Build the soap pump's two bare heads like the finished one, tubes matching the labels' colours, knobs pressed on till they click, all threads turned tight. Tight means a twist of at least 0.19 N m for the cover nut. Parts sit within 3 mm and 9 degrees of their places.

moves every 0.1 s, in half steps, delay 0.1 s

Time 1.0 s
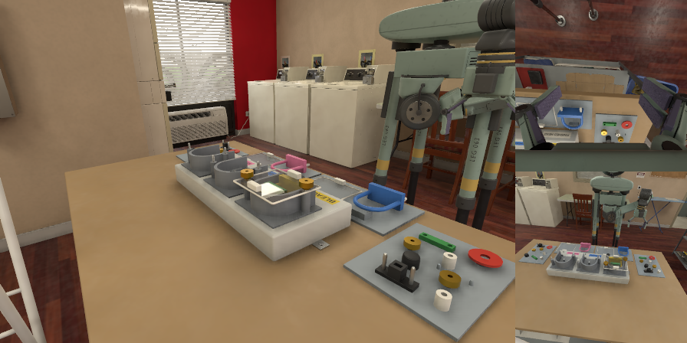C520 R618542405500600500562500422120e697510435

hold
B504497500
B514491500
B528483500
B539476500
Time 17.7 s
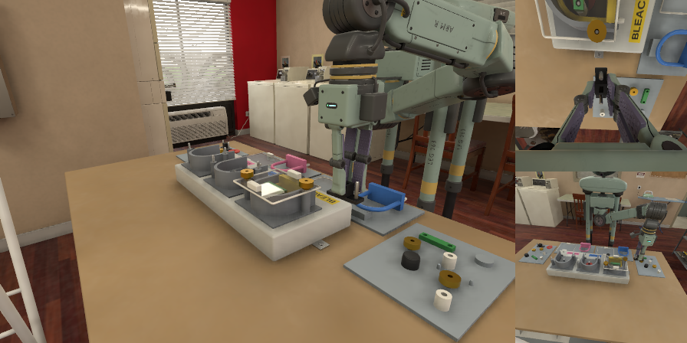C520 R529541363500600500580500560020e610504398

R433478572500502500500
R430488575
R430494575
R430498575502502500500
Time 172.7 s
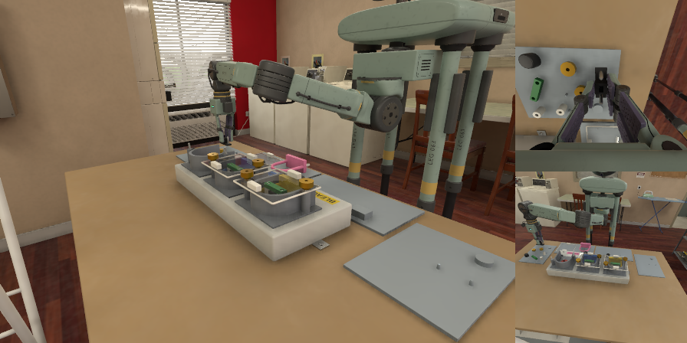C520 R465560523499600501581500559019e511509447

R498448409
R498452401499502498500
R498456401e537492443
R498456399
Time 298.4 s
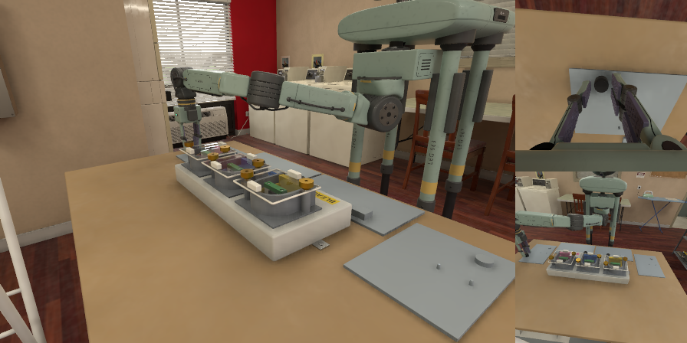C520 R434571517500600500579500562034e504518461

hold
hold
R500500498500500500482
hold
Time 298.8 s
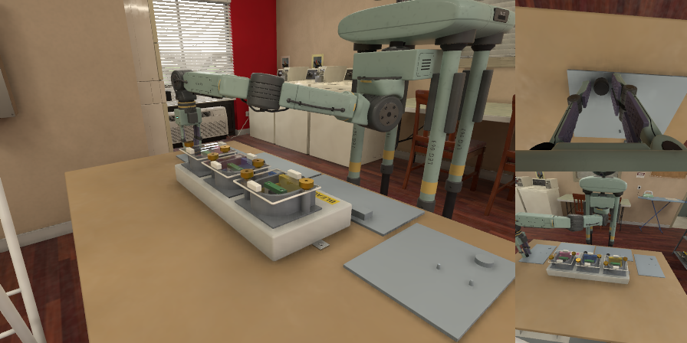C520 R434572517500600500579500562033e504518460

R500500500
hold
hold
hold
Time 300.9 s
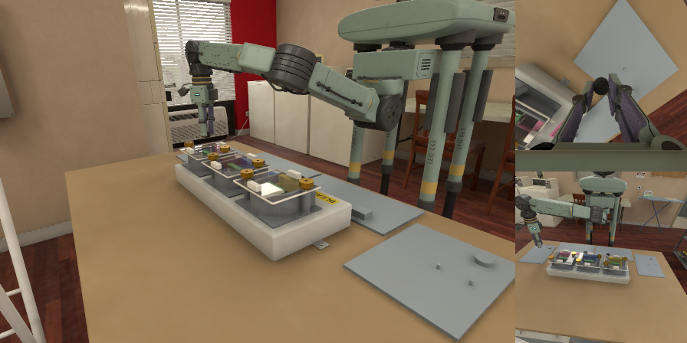C520 R458548489499600500511500599024e523501431

R557464436500450498500e551492445
R557466436500450498500e551500445
R558472434500450498500e560488449
R560480432499450498500e570480451
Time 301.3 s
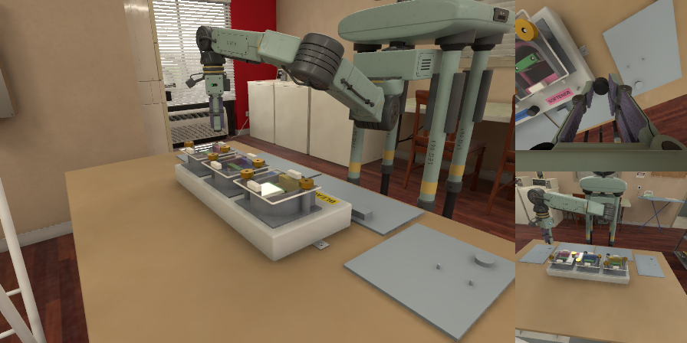C520 R469541477499600500478500597024e536498419

R559494436500452498500e569488455
R540528456500452498500e541522459
R517558482500458498500e509542471
R503558497499472498500e498530485
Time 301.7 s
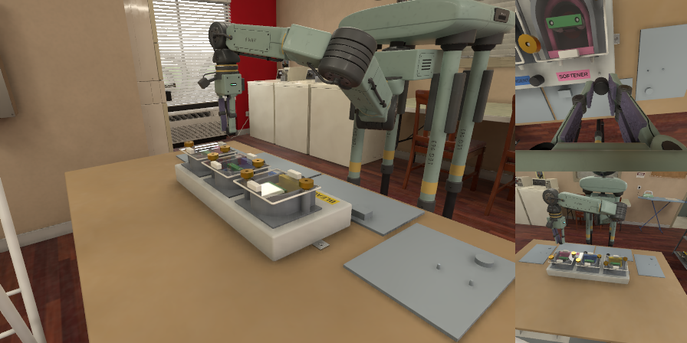C520 R478548468500600500444500583024e545502410

R500536500500486500500
R500524500500494500500
R500518498500498500500
R500510500
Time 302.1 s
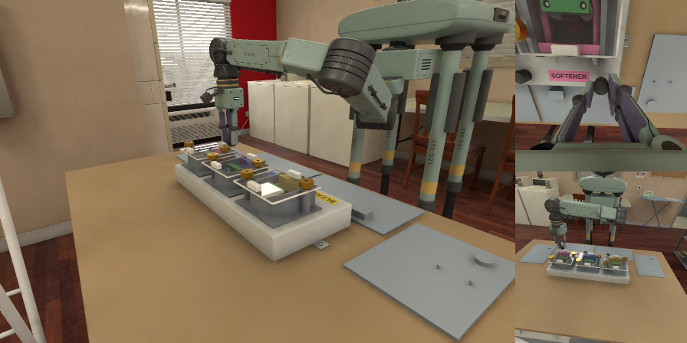C520 R478553468500600500440501580024e545504409

hold
R500500500
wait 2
R500504498
R500508498
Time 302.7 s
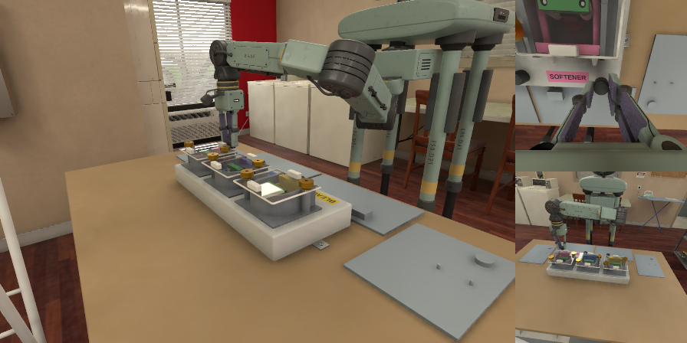C520 R478554467500600500440500580024e545504409

R500510498502500500500
R500510498
R500510500
R500512502
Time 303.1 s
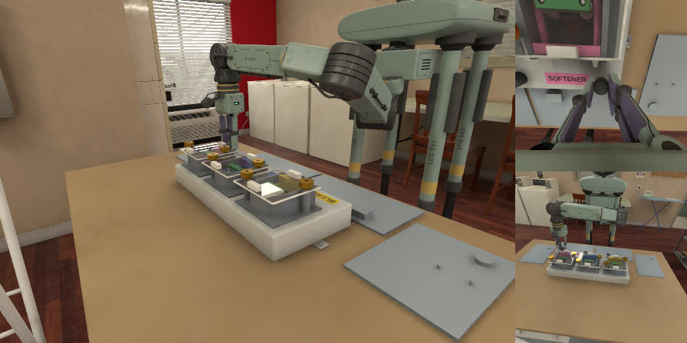C520 R478556467500600500440500580024e546505408

R500510500
R500510500
R500510500
R500510500
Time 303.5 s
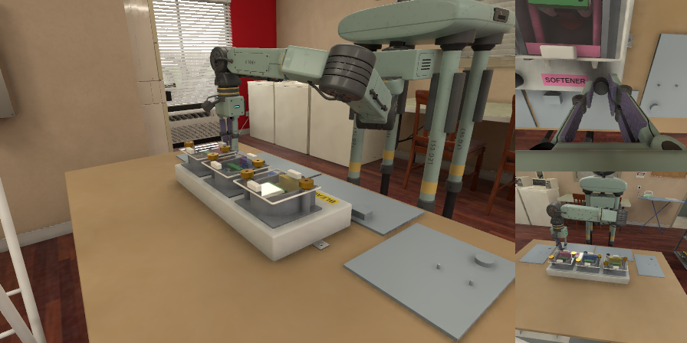C520 R478558467500600500440500580024e545506408

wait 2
R500500500
hold
R500502500
R500506500
R500512500
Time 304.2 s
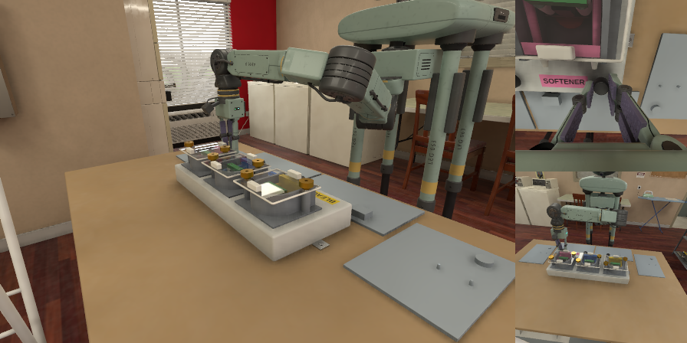C520 R478559467500600500440500580024e545507407

R500514500
R500518500
R500522500
R498524500
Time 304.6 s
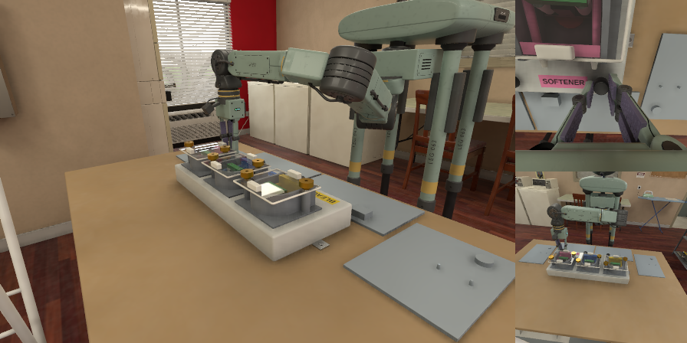C520 R478560467499600500440499580024e545507407

hold
hold
R498516500
R498508500
R498502500
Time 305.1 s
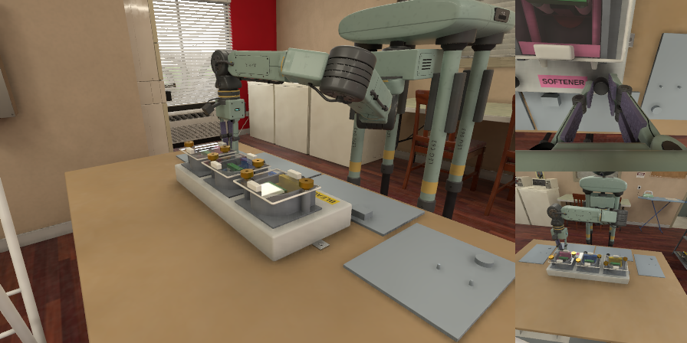C520 R478560467500600500440500580024e545507408

R498498500
hold
R498496500
hold
hold
R500500500
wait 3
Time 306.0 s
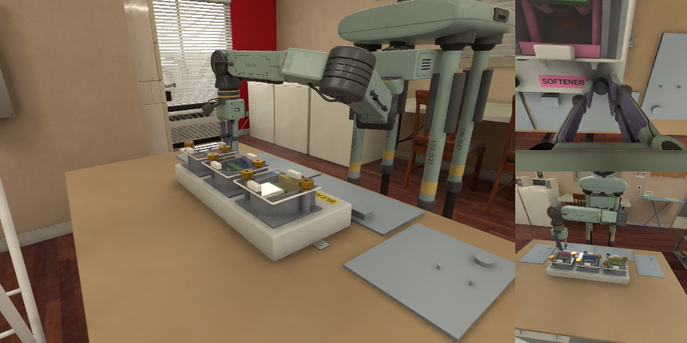C520 R478560467500600500440499580024e545507407

R500500500500500500510
R500500500500500500508
hold
hold
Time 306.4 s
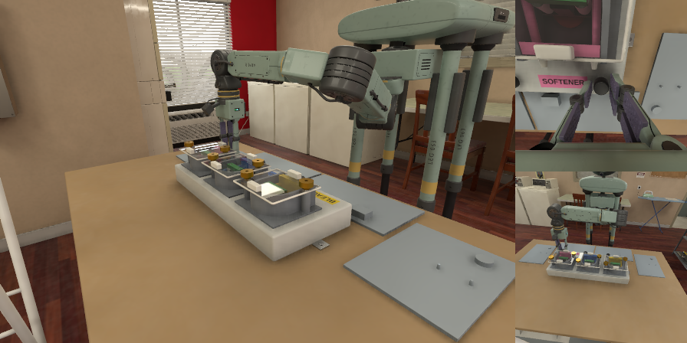C520 R478559467500600501440499580032e545507407

hold
hold
R500478500498500500500
R500454500
R503434503
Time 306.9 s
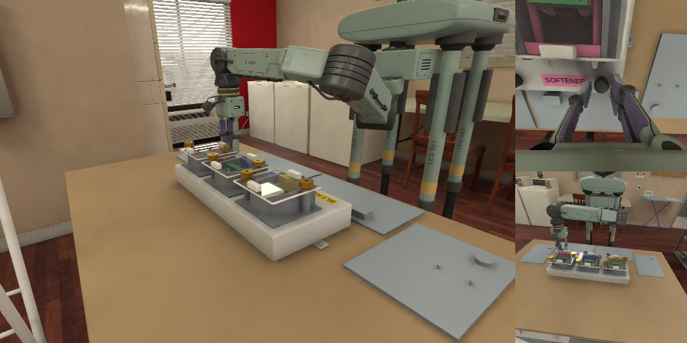C520 R478555467500600500440500580032e546504409

R511424507500500498538
R525422516
R538430528
R551446537
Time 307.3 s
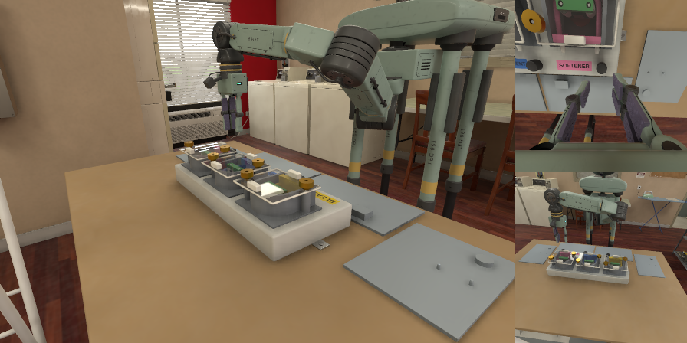C520 R483538471500600500440500580046e548496411

R558460541e506492501
R549474535e493514496
R533486525e492512498
R519494513
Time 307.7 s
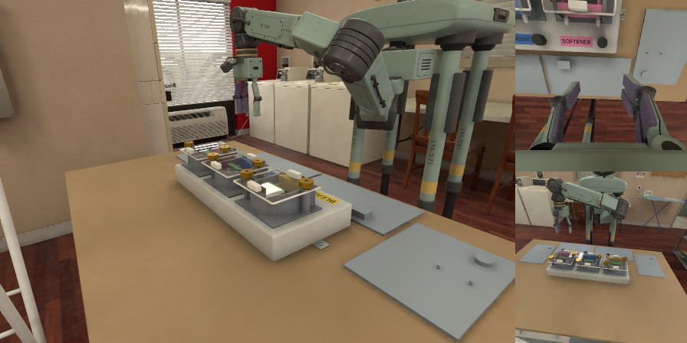C520 R494532478500600500440500580070e549496411

hold
hold
hold
hold
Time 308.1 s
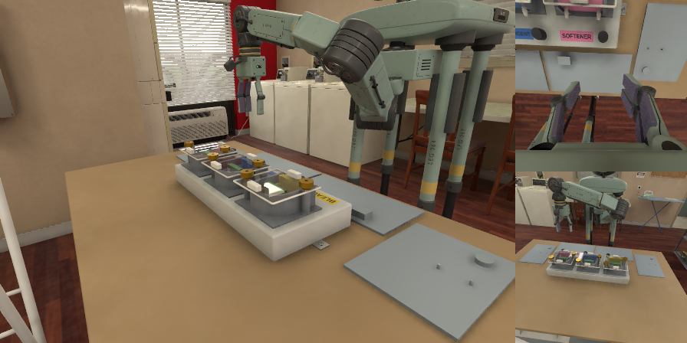C520 R494532478501600500440501580070e549496411

hold
hold
hold
hold
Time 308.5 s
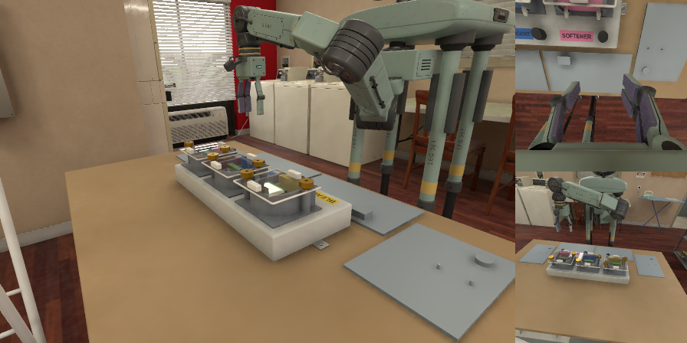C520 R494532479501600500440501580070e549496411

hold
hold
hold
hold
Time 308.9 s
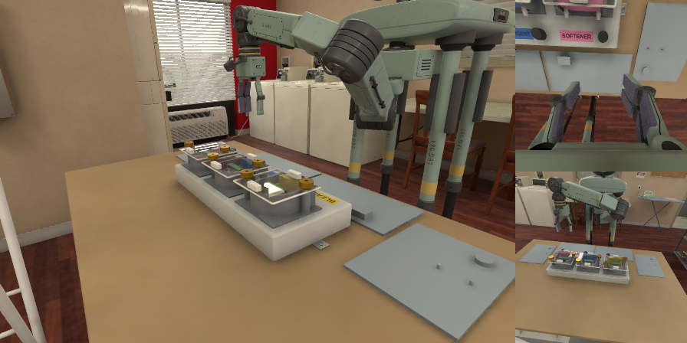C520 R494532479501600500440501580070e549496411

done
